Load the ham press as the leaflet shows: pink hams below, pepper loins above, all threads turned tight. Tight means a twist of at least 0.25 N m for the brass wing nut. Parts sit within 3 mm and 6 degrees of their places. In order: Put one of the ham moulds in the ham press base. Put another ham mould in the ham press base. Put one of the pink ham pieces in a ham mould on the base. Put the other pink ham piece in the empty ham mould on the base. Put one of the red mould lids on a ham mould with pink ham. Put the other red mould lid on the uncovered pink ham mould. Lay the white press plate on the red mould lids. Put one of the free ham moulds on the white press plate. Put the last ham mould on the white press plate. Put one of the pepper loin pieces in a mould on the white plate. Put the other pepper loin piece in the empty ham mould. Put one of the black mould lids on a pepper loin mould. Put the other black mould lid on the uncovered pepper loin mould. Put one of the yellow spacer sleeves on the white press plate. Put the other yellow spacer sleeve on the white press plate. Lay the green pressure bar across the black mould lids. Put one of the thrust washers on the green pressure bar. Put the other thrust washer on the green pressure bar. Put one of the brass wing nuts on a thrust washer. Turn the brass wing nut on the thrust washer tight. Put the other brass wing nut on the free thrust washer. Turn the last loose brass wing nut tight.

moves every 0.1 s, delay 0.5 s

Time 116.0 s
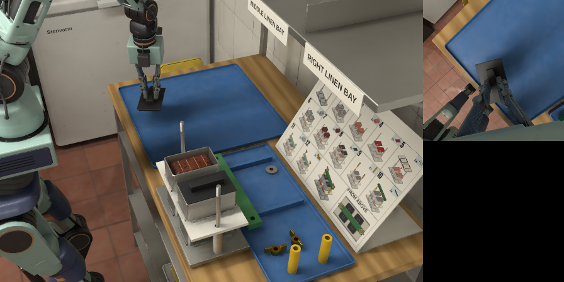C539 R455715568501600509599500487017e416581512

R539483452499519500500
R539485453499518499500
R540486453499518499500e512506485
R540489452500518499500
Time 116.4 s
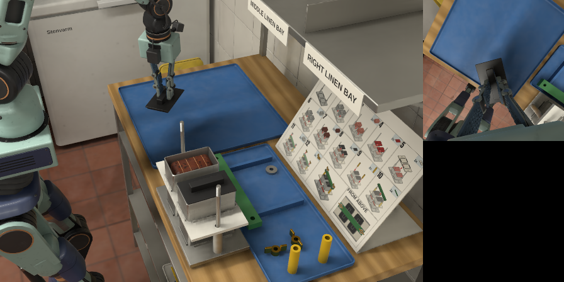C539 R469702547503600509592500461017e409577504

R539491449500518499500
R534493447500518498500
R525495445500518498500
R506498445500517499500
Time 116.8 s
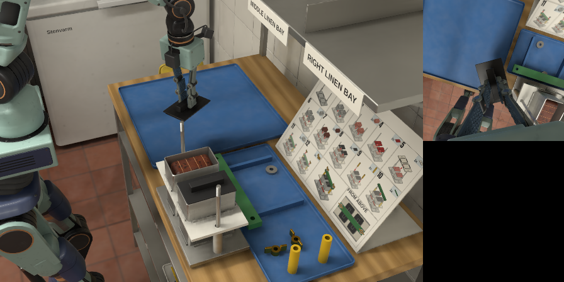C539 R486695526505600507578500437017e413579499

R487501447500516499500
R469503458500512499500
R460504472500508499500
R466504484499504500500
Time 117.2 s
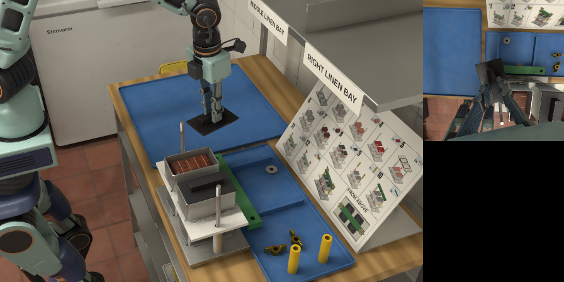C539 R502691504508600506557500418017e419583492

R479503493
R491502498
hold
hold
